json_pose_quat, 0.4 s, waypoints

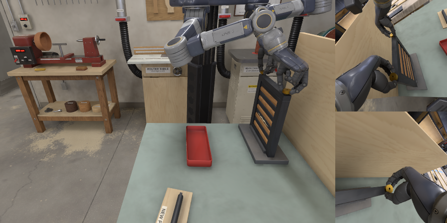R 580 -175 315, 0 0 -100, 92 38 0, 19, tips 16 27 125, 25 60 126, 6 61 125, -10 40 59, -21 40 53. L 393 -56 313, 0 0 -100, -98 21 0, 19, tips 14 -27 124, 24 -62 125, 6 -61 125, -10 -40 59, -21 -40 54. Base. Camera 944 -838 578, -78 42 -47, 48 87 -3
{"right": {"position": [0.580, -0.175, 0.315], "rotation": [0.001, 0.556, 0.831, -0.002], "gripper": 0.019, "thumb": [0.016, 0.027, 0.125], "index": [0.025, 0.060, 0.126], "middle": [0.006, 0.061, 0.125], "ring": [-0.010, 0.040, 0.059], "little": [-0.021, 0.040, 0.053]}, "left": {"position": [0.393, -0.056, 0.313], "rotation": [0.003, 0.629, -0.777, 0.001], "gripper": 0.019, "thumb": [0.014, -0.027, 0.124], "index": [0.024, -0.062, 0.125], "middle": [0.006, -0.061, 0.125], "ring": [-0.010, -0.040, 0.059], "little": [-0.021, -0.040, 0.054]}, "base": [0.000, 0.000, 0.000]}

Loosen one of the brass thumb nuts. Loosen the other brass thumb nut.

{"right": {"position": [0.580, -0.176, 0.315], "rotation": [0.003, 0.230, 0.973, 0.001], "gripper": 0.004, "thumb": [0.017, 0.048, 0.118], "index": [0.022, 0.048, 0.122], "middle": [0.006, 0.052, 0.121], "ring": [-0.010, 0.041, 0.056], "little": [-0.021, 0.041, 0.051]}, "left": {"position": [0.394, -0.055, 0.313], "rotation": [0.000, 0.861, -0.509, -0.004], "gripper": 0.005, "thumb": [0.018, -0.046, 0.118], "index": [0.022, -0.053, 0.122], "middle": [0.006, -0.052, 0.122], "ring": [-0.010, -0.041, 0.057], "little": [-0.021, -0.040, 0.052]}}
